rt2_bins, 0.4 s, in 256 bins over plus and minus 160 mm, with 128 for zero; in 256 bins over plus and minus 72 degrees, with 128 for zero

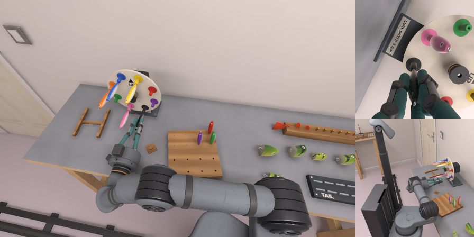R 273 580 84, 92 40 2, -38 87 32, 16. Base. Camera 2 210 669, 51 33 -79, 55 -84 0

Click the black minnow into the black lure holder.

0 125 127 128 128 128 128 255 128 128 128
